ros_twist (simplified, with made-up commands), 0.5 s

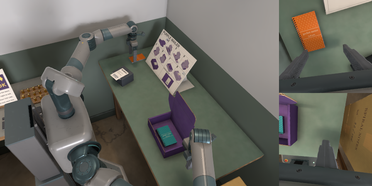R 498 -324 145, 0 0 -100, -6 -100 0, 0. L 619 655 68, -1 -1 -100, -9 -100 1, 104. Base. Camera 118 -611 1118, 27 62 -74, 91 -41 -1

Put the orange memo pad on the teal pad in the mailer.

right_twist: {linear: {x: 0.000, y: 0.001, z: 0.000}, angular: {x: 0.00, y: 0.00, z: 0.00}}
right_gripper: {position: 0.000}
left_twist: {linear: {x: 0.009, y: 0.028, z: -0.007}, angular: {x: -0.01, y: -0.01, z: 0.06}}
left_gripper: {position: 0.104}
cmd_vel: {linear: {x: 0.000, y: 0.000}, angular: {z: 0.000}}
